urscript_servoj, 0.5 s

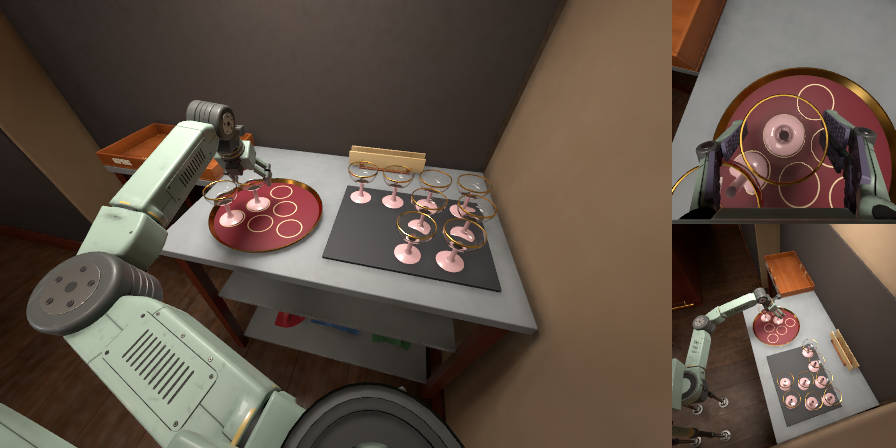R joints -86 94 77 78 95 76 -12, 739 473 100, 46 16 -88, 33 -95 0, 90. Torso joints 574. Camera 234 27 508, 68 24 -69, 33 -94 0
servoj([-1.4993, 1.6443, 1.3358, 1.3618, 1.6510, 1.3228, -0.2056])
rq_move(64)
set_torso([0.574])

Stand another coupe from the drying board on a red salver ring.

servoj([-1.4974, 1.6509, 1.3319, 1.3579, 1.6466, 1.3286, -0.2044])
rq_move(38)
